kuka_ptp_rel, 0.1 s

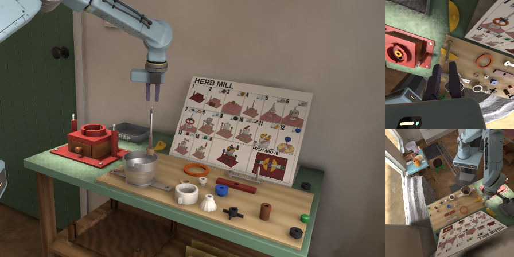R joints -47 48 -27 71 12 72 96, 593 366 209, 3 17 -98, 98 -21 -1, 17. Torso joints 480. Base. Camera 409 -626 429, 29 91 -30, 96 -28 7

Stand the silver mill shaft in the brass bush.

PTP_REL {A1 0.15, A2 0.30, A3 0.43, A4 1.00, A5 0.70, A6 -1.38, A7 -0.53}
